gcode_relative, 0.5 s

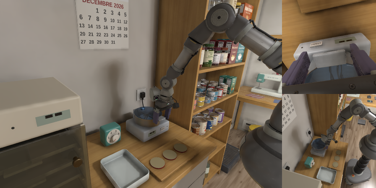R 536 139 1027, 13 0 -99, 0 100 0, 82. Camera 11 742 1439, 72 -62 -32, -64 -76 2

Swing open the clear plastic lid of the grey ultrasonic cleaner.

G91 G1 X0.6 Y0.2 Z-0.4 A-0.1 B0.2 C0.0 S57.0
